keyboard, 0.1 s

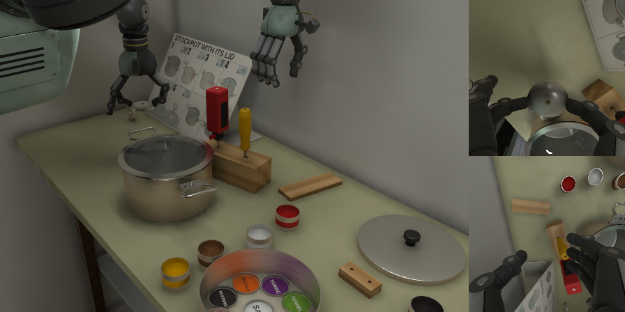R 102 300 936, 0 100 0, -77 0 -63, 58, tips 0 -39 145, 23 37 146, 0 37 146, -23 37 146. L -233 424 1061, 0 100 1, 99 0 11, 48, tips 0 34 131, 23 -78 145, 0 -31 131, -23 -78 145. Base. Camera 588, 0 47 88, 100 0 0

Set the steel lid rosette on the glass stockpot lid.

L> d7 r4 s19 e4 x15
